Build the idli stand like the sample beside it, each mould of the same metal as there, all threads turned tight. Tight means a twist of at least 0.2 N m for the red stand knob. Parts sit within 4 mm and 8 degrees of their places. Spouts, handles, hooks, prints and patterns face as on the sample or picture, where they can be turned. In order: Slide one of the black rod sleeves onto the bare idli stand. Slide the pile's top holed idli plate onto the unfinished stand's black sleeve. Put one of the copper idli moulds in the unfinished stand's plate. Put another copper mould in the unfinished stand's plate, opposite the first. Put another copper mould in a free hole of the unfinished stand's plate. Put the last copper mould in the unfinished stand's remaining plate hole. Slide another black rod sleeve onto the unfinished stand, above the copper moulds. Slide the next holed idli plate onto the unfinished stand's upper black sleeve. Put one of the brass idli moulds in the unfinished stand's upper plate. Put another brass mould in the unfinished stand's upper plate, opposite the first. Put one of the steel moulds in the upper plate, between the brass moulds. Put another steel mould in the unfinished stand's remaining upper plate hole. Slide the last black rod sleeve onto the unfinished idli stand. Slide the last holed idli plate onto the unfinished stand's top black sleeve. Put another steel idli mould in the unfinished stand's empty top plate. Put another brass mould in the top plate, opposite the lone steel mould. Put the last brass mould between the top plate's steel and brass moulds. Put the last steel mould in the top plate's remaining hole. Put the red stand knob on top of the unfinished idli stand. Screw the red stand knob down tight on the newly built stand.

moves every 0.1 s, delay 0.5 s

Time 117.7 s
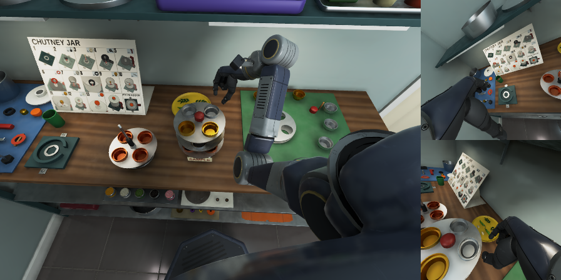C557 R511616368471594482446499584019t515523625i515571626m506544574r490540566l479539560e530620303 L372567301500600500538500408096t515512623i521394624m504394625r487393622l472396602e373565217 E478557

R552519503501506499500
R551521503500506499500
R546524502500505499500
R540527502501504499500
R530528501500504499500
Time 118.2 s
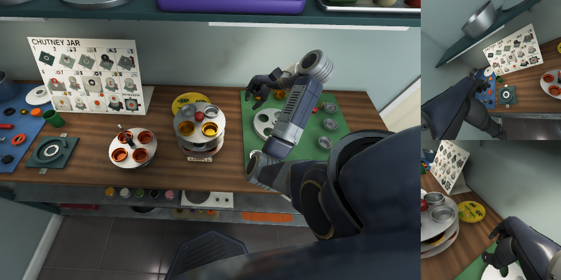C557 R540625370470594486456500590019t515523625i515571626m506544574r490540566l479539560e539623301 L372567301500600500538500408096t515512623i521394624m504394625r487393622l472396602e373565217 E478557

R520526501500503499500
R512522500
R506517499
R502512499
R501508499
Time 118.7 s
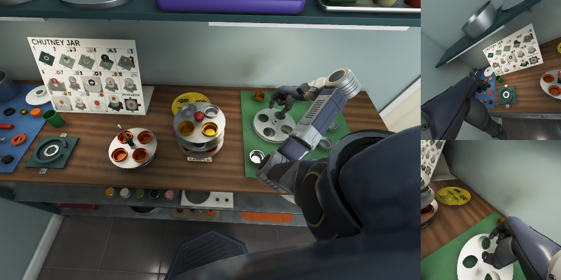C557 R564638372470595489465500594019t515523625i515571626m506544574r490540566l479539560e547623302 L372567301500600500538500408096t515512623i521394624m504394625r487393622l472396602e372565217 E478557

R501504500
hold
hold
R500499499
hold
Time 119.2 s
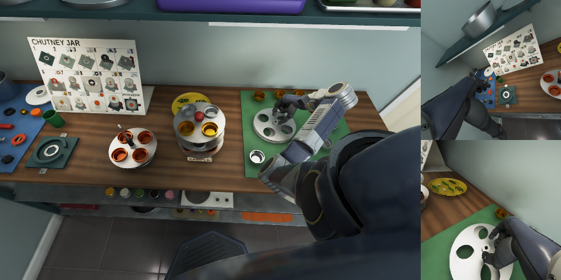C557 R569649372471595490467500594019t515523625i515571626m506544574r490540566l479539560e548624299 L372567301500600500538500408096t515512623i521394624m504394625r487393622l472396602e372565217 E478557

hold
hold
R499500499
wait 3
R501506499
R501512499t500505500i500493500
R501512499500501500500t500506500i500492500
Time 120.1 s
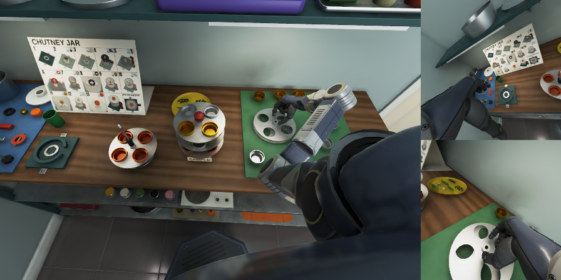C557 R568649372471595490467500594019t515523625i515571626m506544574r490540566l479539560e548624299 L372567301500600500538500408096t515512623i521394624m504394625r487393622l472396602e372565217 E478557

R501509499t500506500i500492499
Rt500505500i501492500
Rt500505500i501493500
Rt500504498i501495498m500500499
Rt501511496i502489495m500500497r500500498l500500498
